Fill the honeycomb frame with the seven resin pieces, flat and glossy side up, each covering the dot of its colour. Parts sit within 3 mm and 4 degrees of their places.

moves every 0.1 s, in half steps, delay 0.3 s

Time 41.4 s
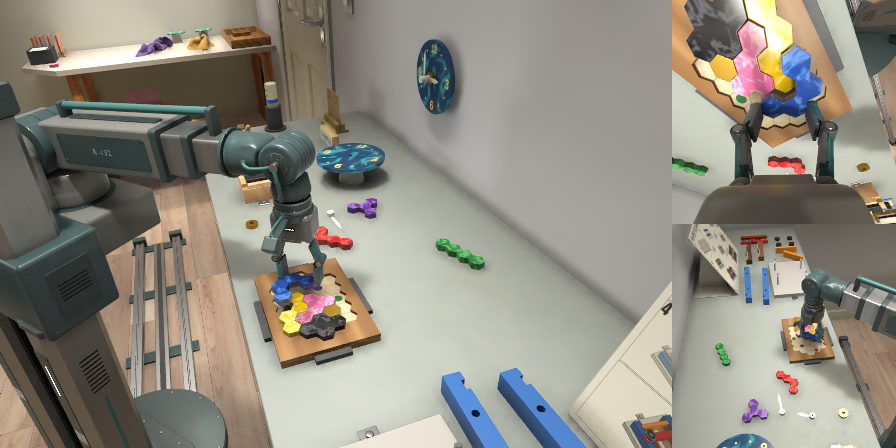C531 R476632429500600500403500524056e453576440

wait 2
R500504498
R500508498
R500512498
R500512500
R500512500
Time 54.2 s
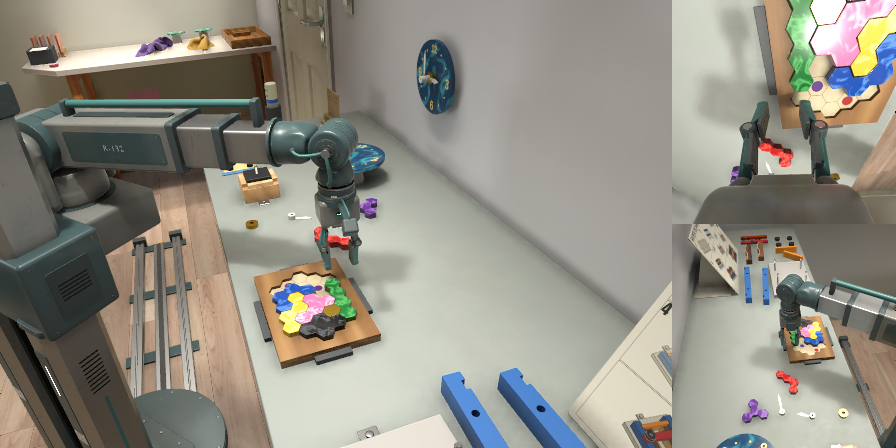C531 R496631444500600499403500477040e472575452

R537500645500520498500
R537500645500520498500
R537500645502520500500
R537500645502520500500
R537500645502520500500
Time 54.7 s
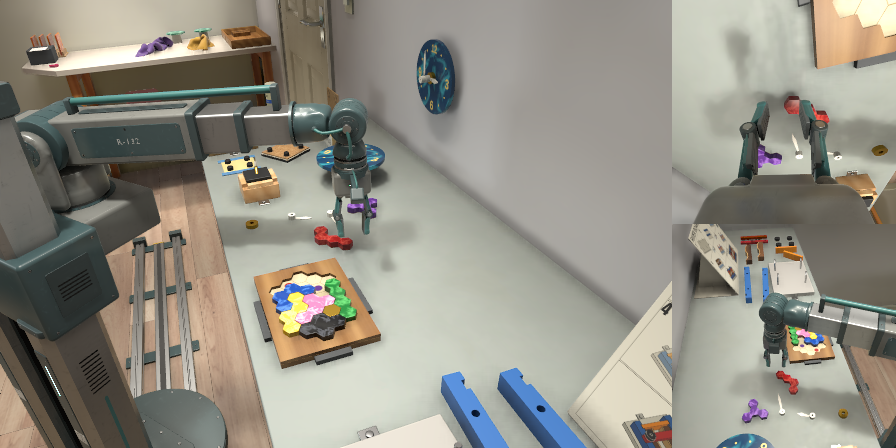C531 R502631469500600499401500489040e477575470

R537500645502520500500
R536500641500518500500
R535502632500518500500
R529506609500514500500
R522510583502512500500
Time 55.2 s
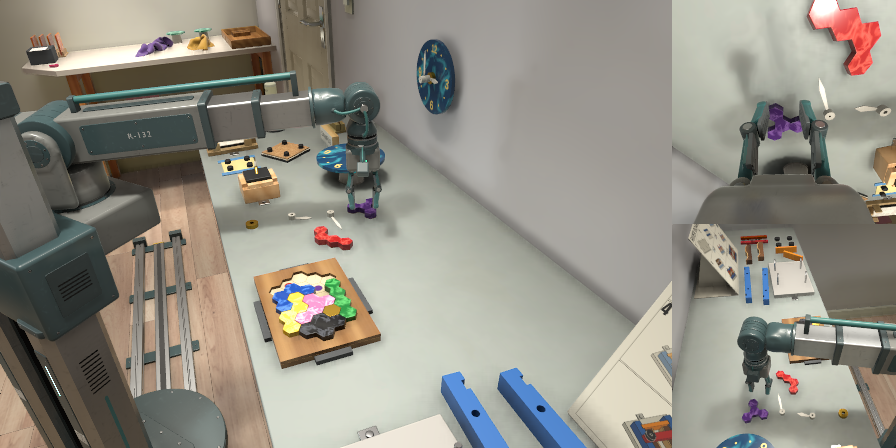C531 R510631500500600500400500504040e486575498

R513512549
R506512525
R502508511
hold
hold
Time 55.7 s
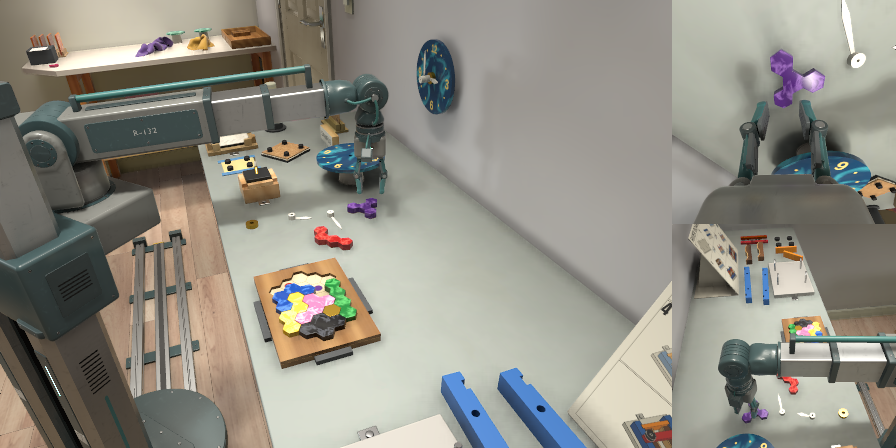C531 R514633515500600500401500511040e490577511

hold
R500512500
R500524500
R502532502
R502534502
R500528500
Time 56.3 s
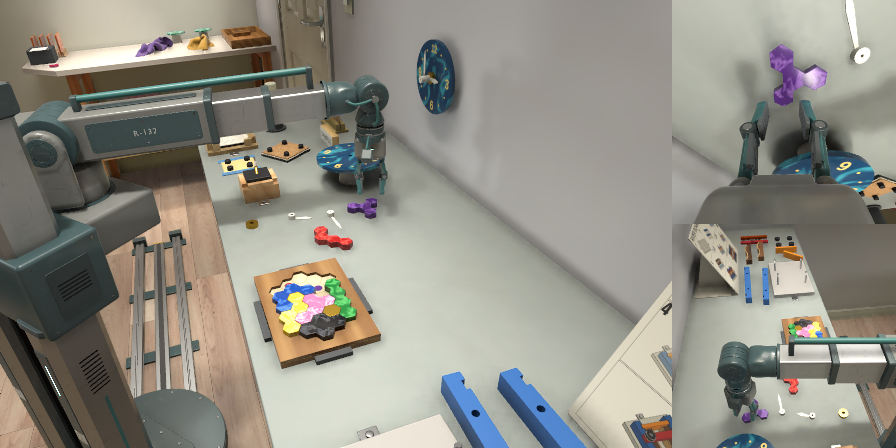C531 R514634516500600500401500511040e490578511

R500520500
hold
hold
hold
R500500500500500500460
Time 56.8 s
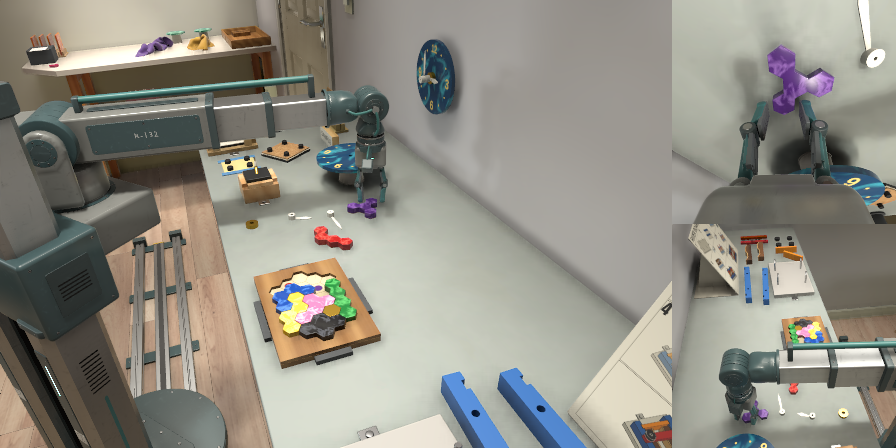C531 R515639516500600500401500511040e490582511

hold
hold
hold
hold
hold
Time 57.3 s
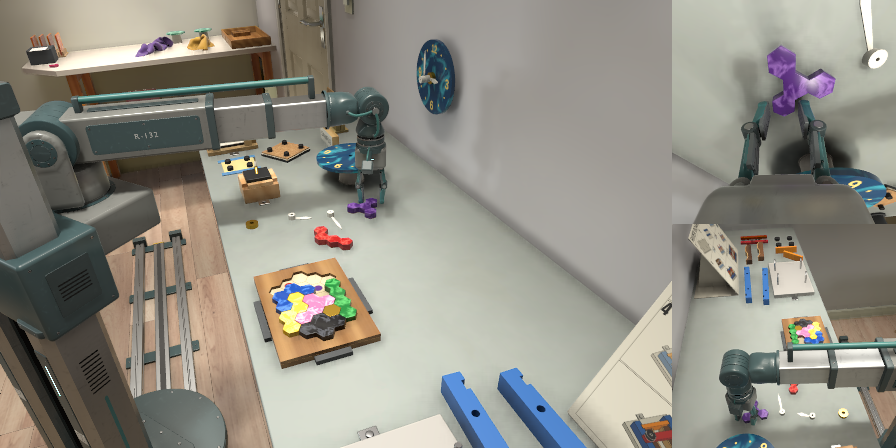C531 R515640516500600500401500511027e490583511

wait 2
R500494500
R500484500
R499466496
R496450489
R488446467500502500500
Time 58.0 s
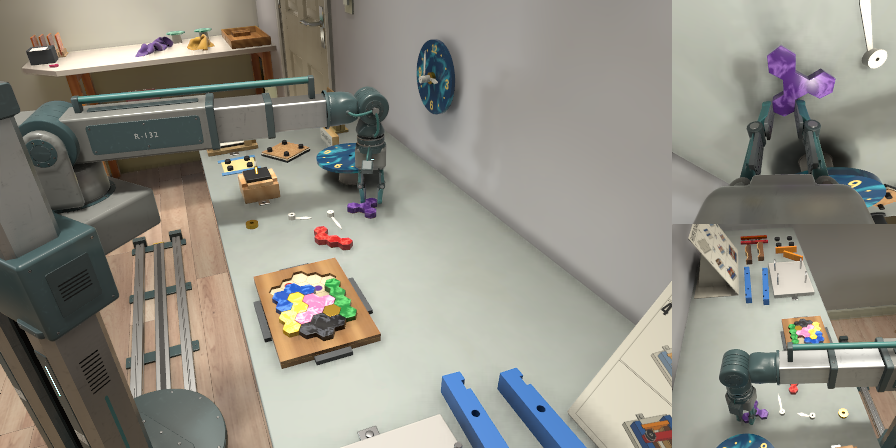C531 R515639516500600500401500511027e490582511

R480454442
R470470409500504500500
R462484385500504500500
R454494370500504500500
R452498361498504500500
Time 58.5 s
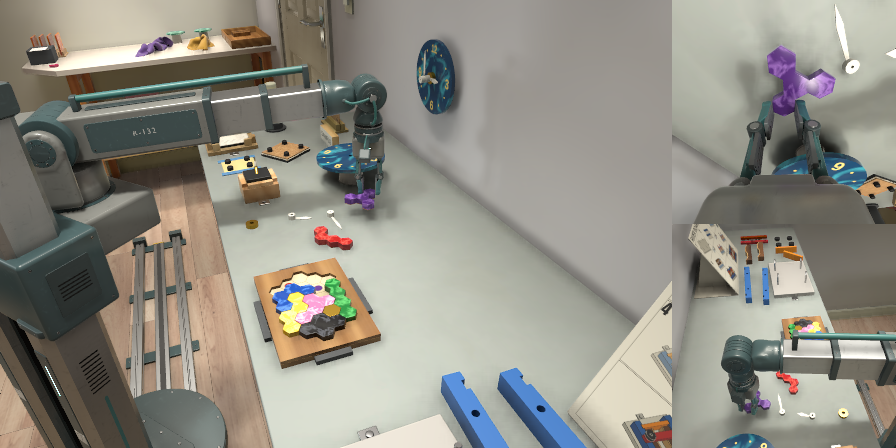C531 R512631509500600500401500512027e488575505

R450498359498506500500
R451500357498506500500
R451500357498506500500
R451500357
R451500357498506500500
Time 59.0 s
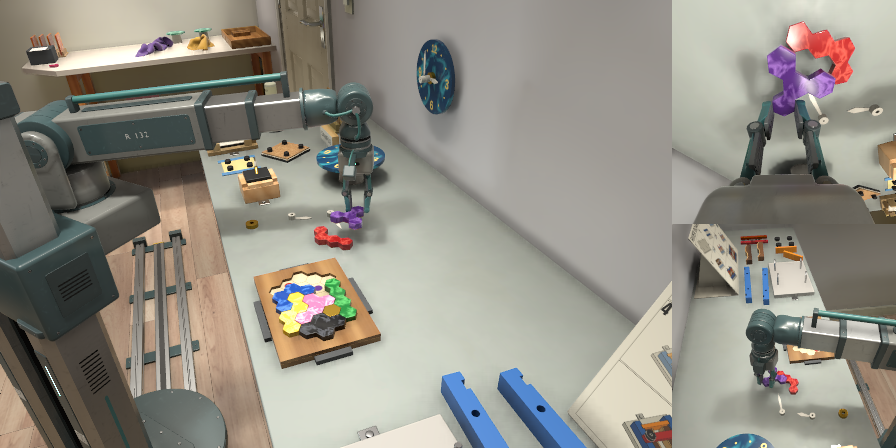C531 R503630483500600500401500516027e478574483

R451500357
R452500361500506500500
R454502370
R463506392500504502500
R472512418
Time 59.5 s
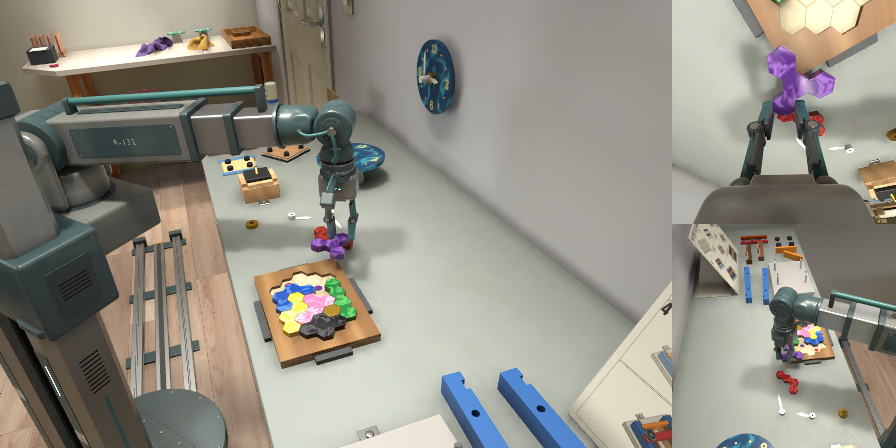C531 R494630455500600500402500519027e469574460

R483514450498502502500
R491514472
hold
hold
hold
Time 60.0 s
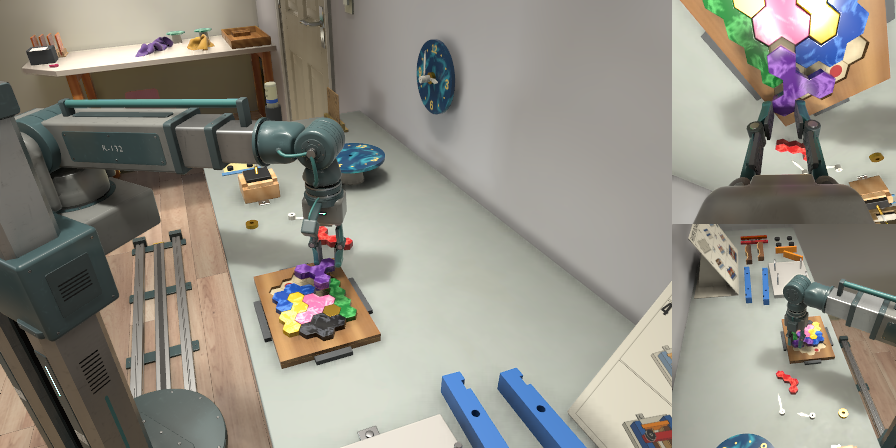C531 R488632440500600500402500521027e465576447

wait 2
R502504502
R502508502
R502512502
R500512502
R500512500
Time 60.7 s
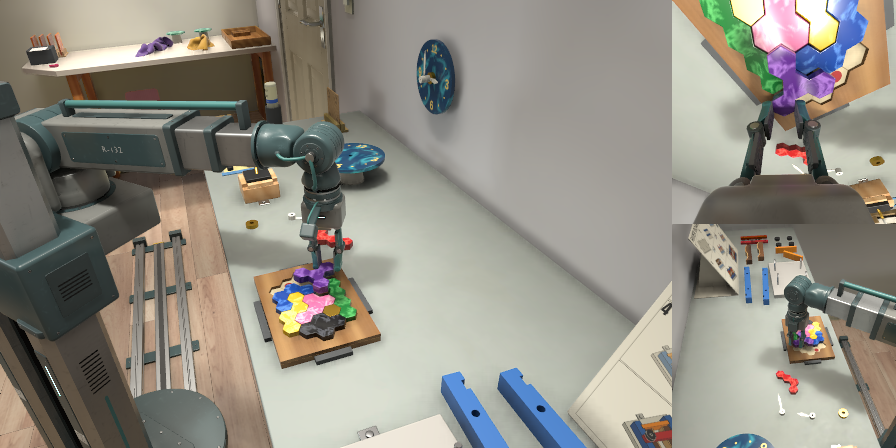C531 R488632439500600500402500521027e465576447

R500512500
R500512500
R500514500
R500514500
R500512500
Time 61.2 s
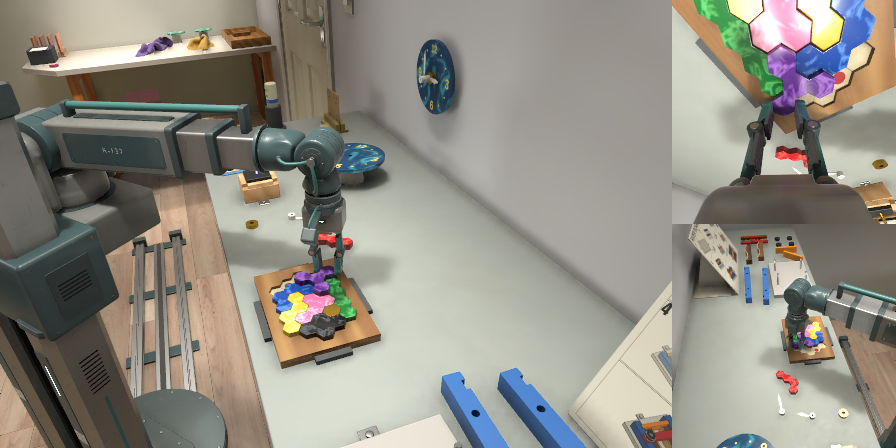C531 R488635439500600500402500521027e465578447

R500508500
hold
hold
hold
R500502500500500500510
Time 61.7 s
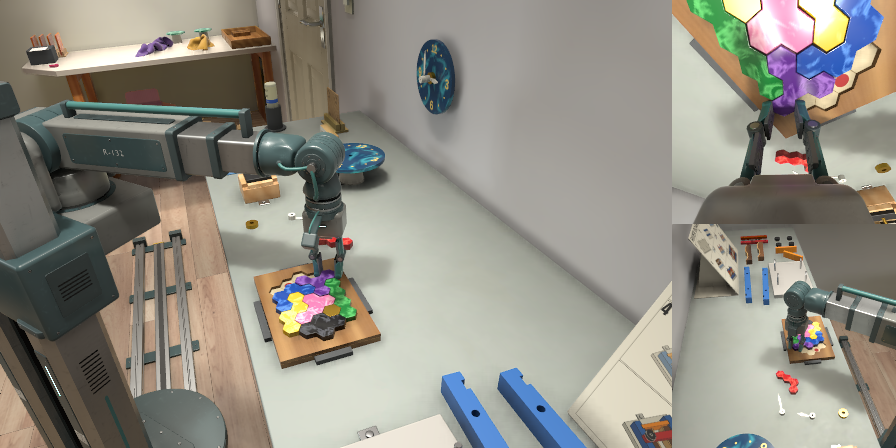C531 R488637439500600500402500521027e465580447

R500500500500500500507
hold
R500500500
hold
hold
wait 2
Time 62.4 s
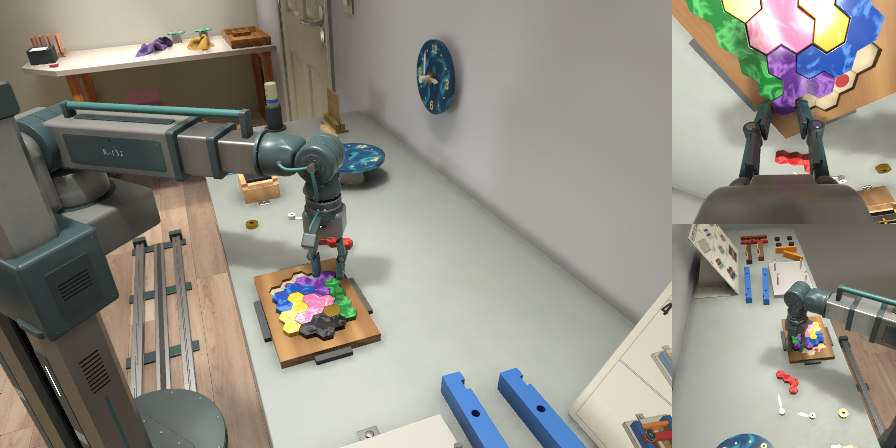C531 R488637439500600500402500521034e465580447

R500496500
R500492500
R499488504
R500488510500502500540
R501490531500506500540
R504494556500512500540
R504496590500518500540
R506498615500524500540
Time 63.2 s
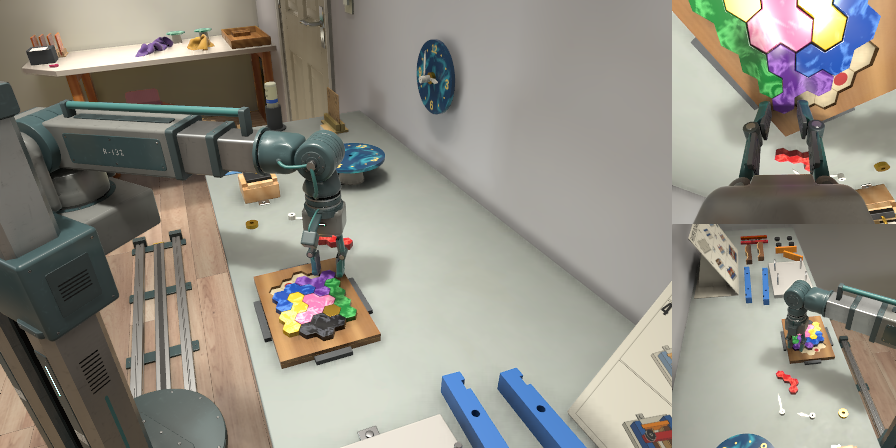C531 R488636440500600500402500521038e465579448

R507500629500526500500
R507500629500526500500
R507502609502522500500
R503506582502518498500
R503506549
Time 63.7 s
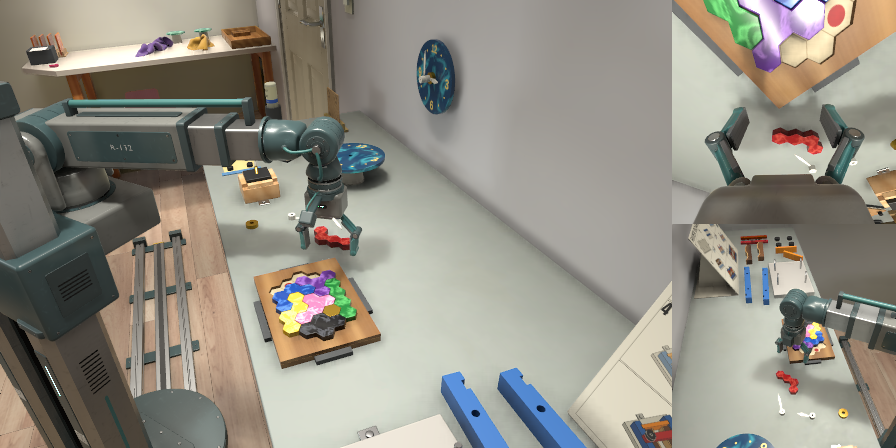C531 R489635459500600499406500534096e465579466

R501506527
hold
hold
R500502502500500500500
hold
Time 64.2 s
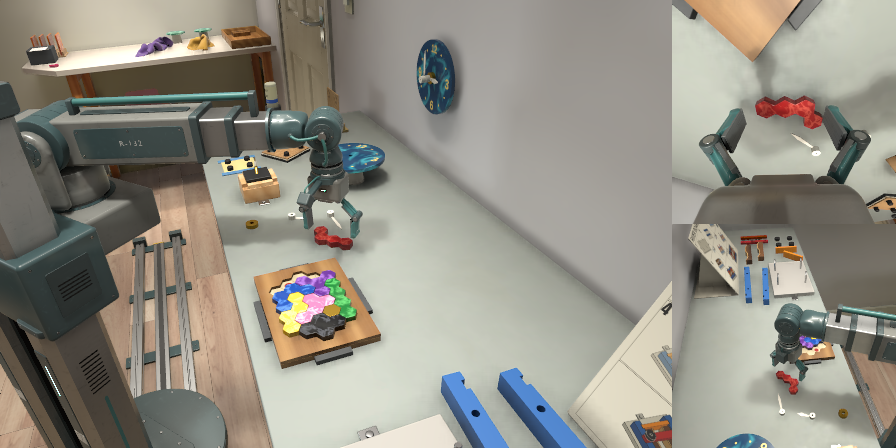C531 R490636472500600500410500543096e465579474

hold
hold
R500512500
R500524500
R500532500
R500534500
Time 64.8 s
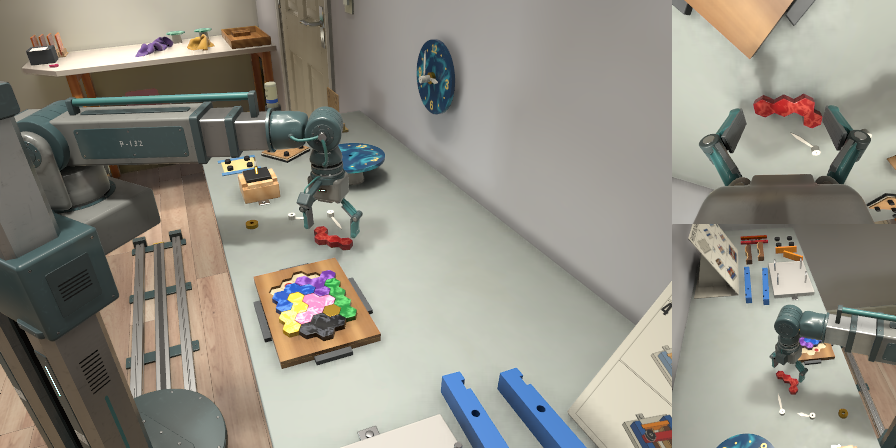C531 R490637472500600500410500543096e465580474

R500526500
R500518500
hold
hold
hold
